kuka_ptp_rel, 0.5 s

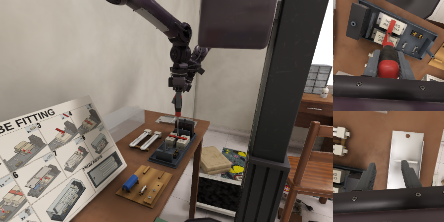R joints 66 85 -121 126 -13 -33 -93, 335 -285 153, 41 11 -91, 26 -97 0, 46. L joints 89 -13 -116 103 -65 -7 -137, 245 -97 199, -1 0 -100, -30 95 0, 29. Torso joints 919. Base. Camera -16 635 454, 37 -86 -35, -91 -40 2

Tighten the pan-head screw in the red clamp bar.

R: PTP_REL {A1 -0.03, A2 0.03, A3 -0.03, A4 0.11, A5 0.07, A6 -0.11, A7 -0.06}
L: PTP_REL {A1 -0.50, A2 1.14, A3 1.98, A4 0.88, A5 -2.15, A6 -0.34, A7 8.98}
L: GRIP(19.9)
